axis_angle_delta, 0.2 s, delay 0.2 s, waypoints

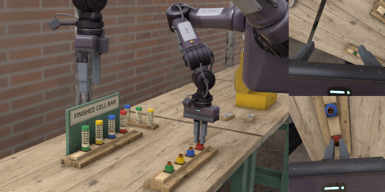R 258 -86 65, 0 0 -100, 89 -45 0, 11. L 538 280 322, 0 0 -100, 0 -100 0, 110. Base. Camera 269 1312 549, 12 -96 -24, -99 -13 2

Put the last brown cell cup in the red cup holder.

right position: 0.0 0.0 0.0; rotation: 0.96 0.26 0.10 0.4; gripper: 2.6
left position: 0.0 0.0 0.0; rotation: 0.56 -0.82 0.11 0.1
base: 0.0 0.0 0.0
